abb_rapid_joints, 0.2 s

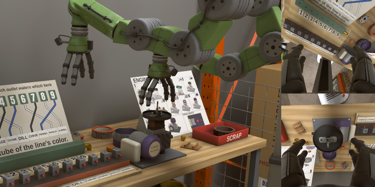R joints 6 -28 75 66 120 148 44, 445 -235 227, 0 0 -100, 34 94 0, 121, tips 18 -69 147, 18 69 146, -18 69 147, -18 -70 147. L joints -15 34 51 25 125 142 -122, 628 51 332, 0 0 -100, 14 -99 0, 126, tips 18 74 147, 18 -74 147, -18 -74 147, -18 74 147. Torso joints 847. Base. Camera -265 1408 635, 42 -88 -21, -90 -44 5
T_ROB_R: MoveAbsJ [5.9,-27.8,74.7,65.7,120.2,147.5,44.4], vmax, fine, tool0;
T_ROB_R: g_MoveTo 121.2;
T_ROB_R: Set_thumb [18.1,-68.6,146.9];
T_ROB_R: Set_index [18.4,68.6,146.5];
T_ROB_R: Set_middle [-18.4,68.9,147.0];
T_ROB_R: Set_ring [-18.4,-69.5,147.0];
T_ROB_L: MoveAbsJ [-15.1,34.0,50.9,25.1,124.5,141.7,-122.0], vmax, fine, tool0;
T_ROB_L: g_MoveTo 126.1;
T_ROB_L: Set_thumb [18.4,74.0,146.6];
T_ROB_L: Set_index [18.4,-74.1,146.5];
T_ROB_L: Set_middle [-18.4,-74.1,146.5];
T_ROB_L: Set_ring [-18.4,74.1,146.5];
Set_torso [847.1];
Set_base [0.0,0.0,0.0];

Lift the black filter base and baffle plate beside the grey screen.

T_ROB_R: MoveAbsJ [5.9,-26.9,71.3,67.1,122.2,145.2,46.2], vmax, fine, tool0;
T_ROB_R: g_MoveTo 121.0;
T_ROB_R: Set_thumb [18.2,-68.5,147.0];
T_ROB_R: Set_index [18.4,68.7,147.3];
T_ROB_R: Set_middle [-18.4,68.9,147.1];
T_ROB_R: Set_ring [-18.4,-69.4,147.1];
Set_base [0.1,0.0,0.0];
